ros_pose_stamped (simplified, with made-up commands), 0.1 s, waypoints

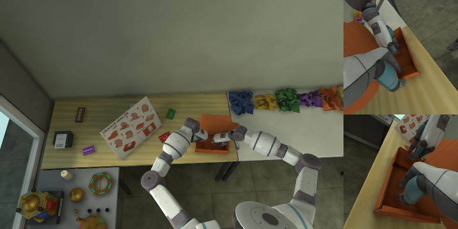R 690 -112 823, -1 1 -100, 44 90 0, 9, tips 21 37 153, 23 78 154, 9 54 93. L 732 43 880, 6 27 -96, 10 96 27, 10, tips 23 -39 152, 23 -82 153, 9 -55 80. Base. Camera 88 345 2578, 47 -9 -88, -20 -98 -1
right_pose: {position: {x: 0.6899, y: -0.1121, z: 0.8228}, orientation: {x: -0.227, y: -0.974, z: -0.003, w: 0.007}}
right_gripper: {position: 0.0087}
right_thumb: {thumb_x: 0.0215, thumb_y: 0.0370, thumb_z: 0.1526}
right_index: {index_x: 0.0235, index_y: 0.0783, index_z: 0.1539}
right_middle: {middle_x: 0.0088, middle_y: 0.0541, middle_z: 0.0926}
left_pose: {position: {x: 0.7321, y: 0.0430, z: 0.8801}, orientation: {x: 0.054, y: 0.989, z: 0.136, w: 0.024}}
left_gripper: {position: 0.0096}
left_thumb: {thumb_x: 0.0226, thumb_y: -0.0388, thumb_z: 0.1516}
left_index: {index_x: 0.0235, index_y: -0.0823, index_z: 0.1534}
left_middle: {middle_x: 0.0092, middle_y: -0.0554, middle_z: 0.0800}
base: {forward: 0.0000, left: 0.0000, turn_left: 0.000}

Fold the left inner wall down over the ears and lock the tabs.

right_pose: {position: {x: 0.6885, y: -0.1138, z: 0.8071}, orientation: {x: -0.228, y: -0.974, z: -0.001, w: 0.009}}
right_gripper: {position: 0.0334}
right_thumb: {thumb_x: 0.0203, thumb_y: 0.0210, thumb_z: 0.1544}
right_index: {index_x: 0.0215, index_y: 0.0948, index_z: 0.1568}
right_middle: {middle_x: 0.0088, middle_y: 0.0540, middle_z: 0.0922}
left_pose: {position: {x: 0.7346, y: 0.0424, z: 0.8831}, orientation: {x: 0.055, y: 0.979, z: 0.195, w: 0.025}}
left_gripper: {position: 0.0092}
left_thumb: {thumb_x: 0.0229, thumb_y: -0.0389, thumb_z: 0.1516}
left_index: {index_x: 0.0236, index_y: -0.0807, index_z: 0.1531}
left_middle: {middle_x: 0.0092, middle_y: -0.0554, middle_z: 0.0803}
base: {forward: 0.0001, left: 0.0000, turn_left: -0.001}
